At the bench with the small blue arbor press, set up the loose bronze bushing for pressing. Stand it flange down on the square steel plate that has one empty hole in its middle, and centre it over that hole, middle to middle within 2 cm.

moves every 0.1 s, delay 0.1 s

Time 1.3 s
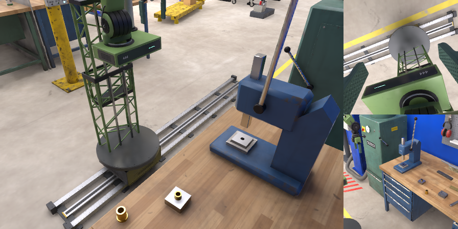C536 R479580533500600500425500434104e431427589

hold
B500498495
B500491481
B500482464
B501475449
B502470439
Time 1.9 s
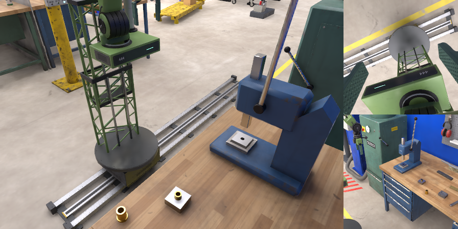C536 R464580520500600500417500444104e425427582

B503469436
B504470438
B505474445
B505481458
B503489476
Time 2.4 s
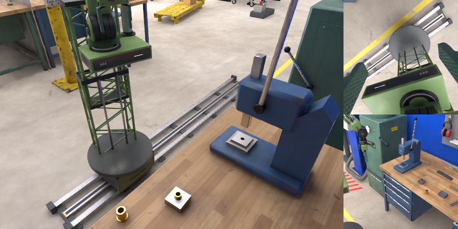C536 R438580500500600501408500460104e410427568

hold
hold
hold
hold
hold
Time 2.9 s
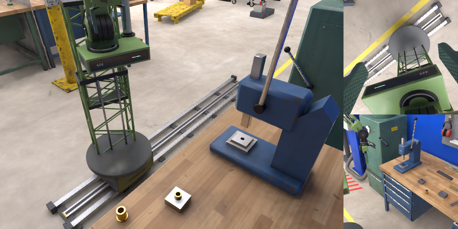C536 R437580500500600500408500461104e409427567

hold
R503503492499500499500
R507506482498501499500
R511510471496501498500
R513513464495501498500
R515517455494502497500
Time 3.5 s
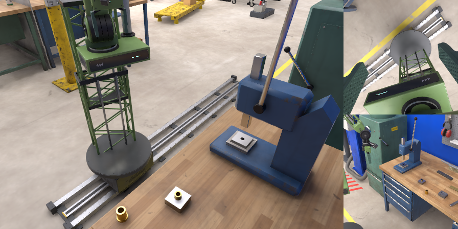C536 R440583490502600496407500462104e414428556

R518520447493503496500
R518523444492503496500
R517524444491502497500
R517526444491502497500
R516527444491503496500
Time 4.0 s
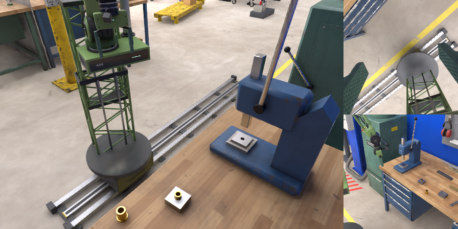C536 R449595461507598483406501467104e424435526

R513528445491503496500
R512529446491503497500
R511531447491503497500
R510533447491503497500
R509534447491503497500
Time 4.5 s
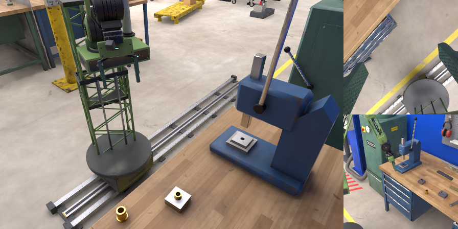C536 R455613429511593466404502472104e432449497

R508536449490503497490
R506537451490502498500
R504538452490503498483
R503540452490503497500
R501542454490503497488
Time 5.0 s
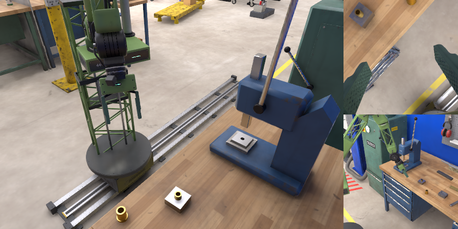C536 R458631405513587452403501477084e439469468

R499543456490503498500
R499544458489503498488
R497545461489503498500
R495546463490503499500
R494541470491503499500
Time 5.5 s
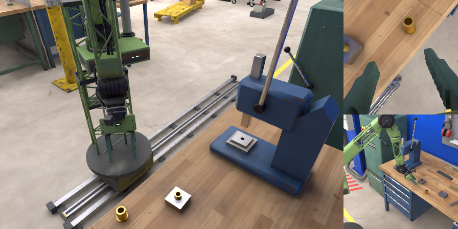C536 R456658380512575435402501482065e443497443

R495534476492503499500
R496525484494502499500
R497517490496501500500
R498509495
R500503499499500500500
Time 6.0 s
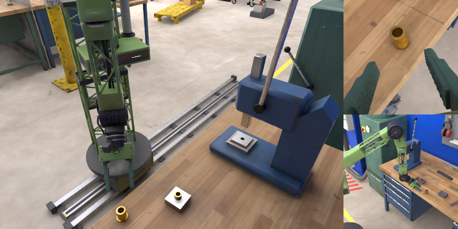C536 R454670372510569428401500485065e443512433

hold
R500499500
R500500499
R501504493
R502508487
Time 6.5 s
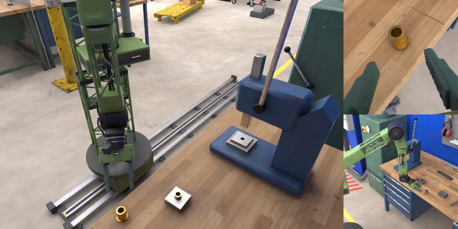C536 R454670371511568428401500485065e444513432

R504513479
R505516475
R505516473
R504514474
R503511480
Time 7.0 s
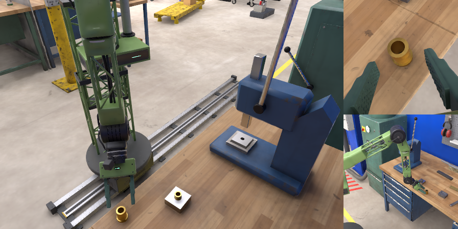C536 R457678357511568428401500485065e444522427

R502507486
R501503493
hold
hold
hold
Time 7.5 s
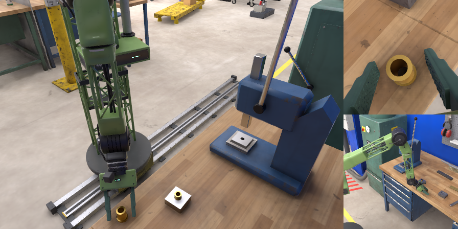C536 R457680354511568428401500485065e444525426

hold
R500500500500500500460
R500500500500500500460
R500500500500500500460
R500500500500500500460
R500500500500500500461
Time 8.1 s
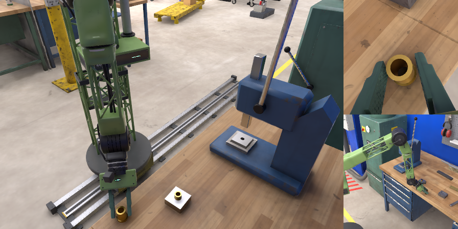C536 R457680354511568428401500485028e444525426

hold
hold
hold
R500499500
R501492501
R503483504
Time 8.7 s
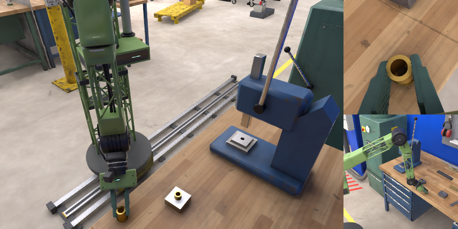C536 R457679354511568428401500485027e444524426

R510474512
R518469519500498500500
R527471528500496500500
R532476535500494500500
R536482538500491500500
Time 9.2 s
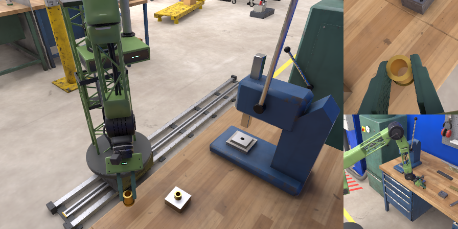C536 R469665366514568428402500480027e451509437

R538485539500490500500
R539489539500488499500
R540491540500487499500
R540494540500486500500
R542495540500485500500
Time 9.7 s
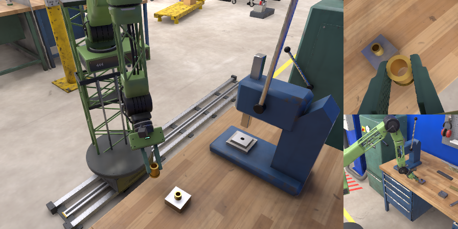C536 R488659385528568432408500461027e463502447

R542496540500484500500
R542497540500484500500
R543499540500485499500
R543500539501485499500
R543501538501486500500
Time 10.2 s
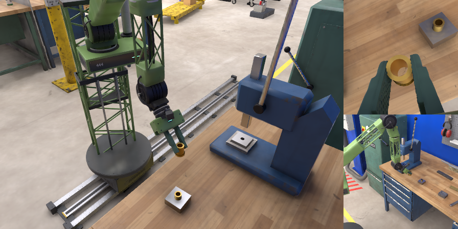C536 R512658406546568443422500437027e477500455

R544501538500488500500
R545502536500489500500
R545502533500491500500
R542501527500494500500
R538502522500496500500
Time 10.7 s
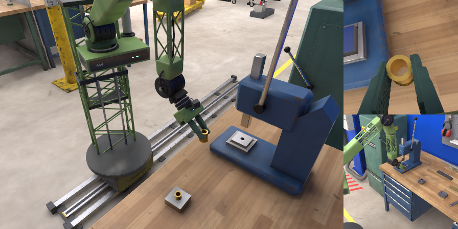C536 R536658425556568453436500423027e494501466

R529501514
R520501508500499499500
R510500503
hold
hold
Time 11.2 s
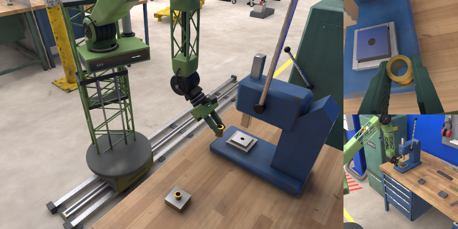C536 R548659430558568455439500421027e500502471

hold
R506501502
R513502503
R521502503500500501500
R526502502
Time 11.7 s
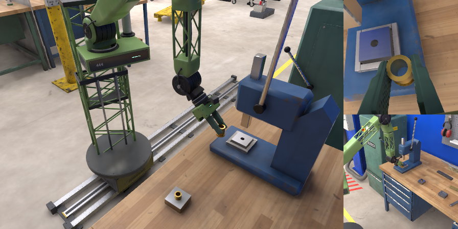C536 R553660431558568455439500421027e503503473

R529503501501500501500
R530504500501499501500
R525503499
R520502498
R515503497
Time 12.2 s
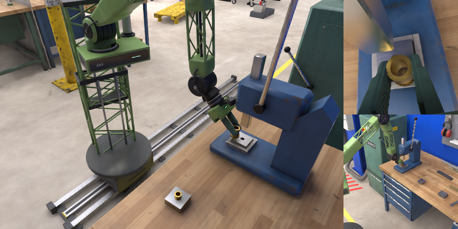C536 R567662430557569456439500420027e510505477

R511504497
R507503498
R505503499
R503503499
R501502499
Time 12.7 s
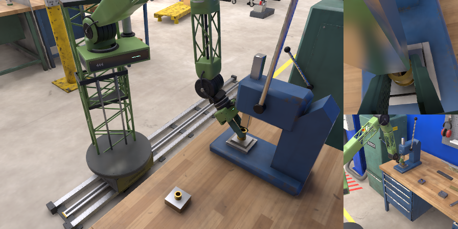C536 R571664429557569456439500421027e513508477

R500501500
hold
hold
R500501500500500500525
hold
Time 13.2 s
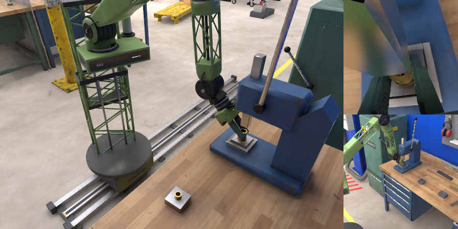C536 R571664429557569456439500421030e513508477

hold
hold
hold
hold
R497499502500500500513
R491497507
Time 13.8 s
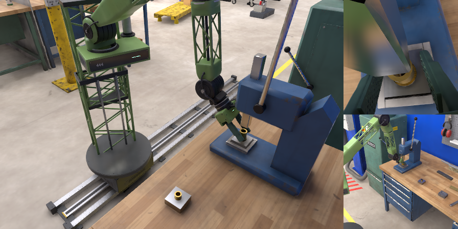C536 R571664429557569456439500421053e513508477

R483493513
R474490519
R467486524
R463482528
R463479527
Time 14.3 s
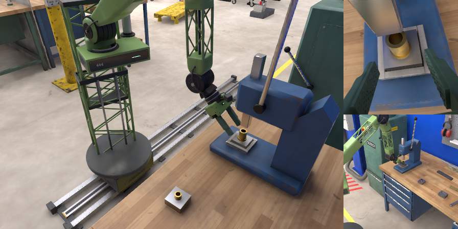C536 R558659439557569456439500421065e508499480

R466480524
R474483519
R482487514
R489492508
hold
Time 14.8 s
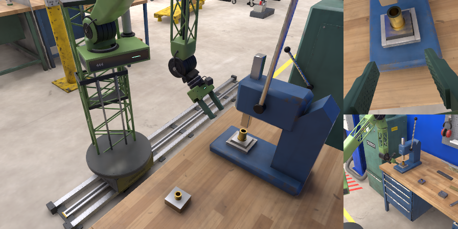C536 R544649450557569456439500421065e501490484

hold
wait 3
R500500501
R501500501
hold
hold
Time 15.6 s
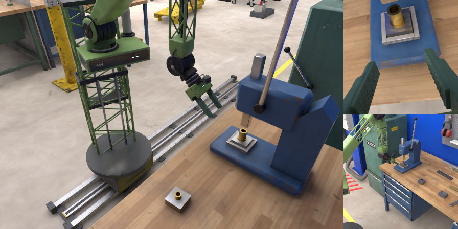C536 R544649451557569456439500421065e501490484

hold
hold
hold
hold
hold
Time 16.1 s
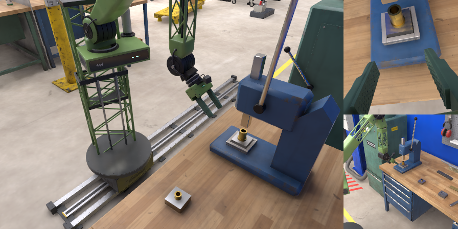C536 R544649451557569456439500421065e501490484

hold
hold
hold
hold
hold
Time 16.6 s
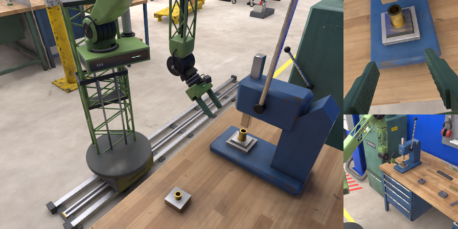C536 R544649451557569456439500421065e501490484

done
